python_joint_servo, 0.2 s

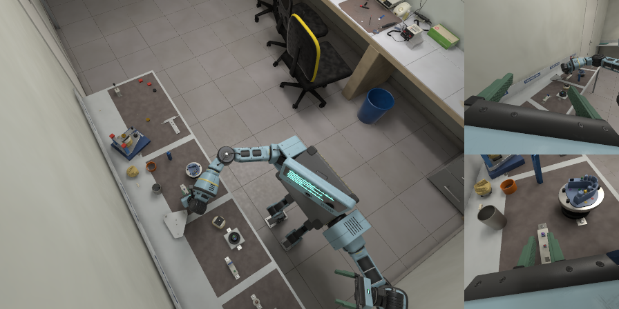R joints 127 33 -108 70 -120 107 124, 631 -415 900, 0 -76 -65, -100 0 0, 24. L joints 33 73 64 118 -51 70 -26, 346 386 1273, 67 -73 -7, -71 -62 -33, 110. Torso joints 342. Base. Camera 780 183 2513, -28 -36 -89, -84 54 4
right.servo_j([2.223, 0.573, -1.884, 1.227, -2.101, 1.875, 2.162])
right.gripper.move(0.024)
left.servo_j([0.578, 1.278, 1.124, 2.064, -0.897, 1.223, -0.457])
left.gripper.move(0.110)
torso.move(0.342)
base.move(0.000, 0.000, 0.000)

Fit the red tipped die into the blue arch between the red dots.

right.servo_j([2.200, 0.566, -1.885, 1.211, -2.106, 1.863, 2.176])
